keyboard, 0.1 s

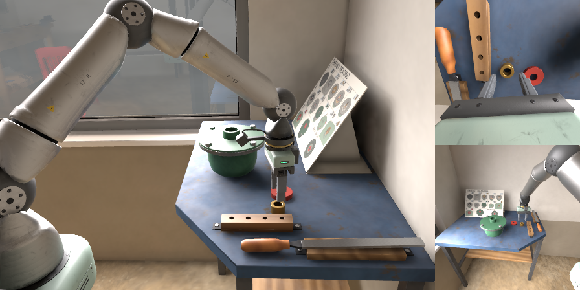R 126 490 791, 0 100 0, -8 0 100, 50. Camera 553, -2 41 91, 100 5 0

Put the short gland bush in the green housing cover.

> f10 q1
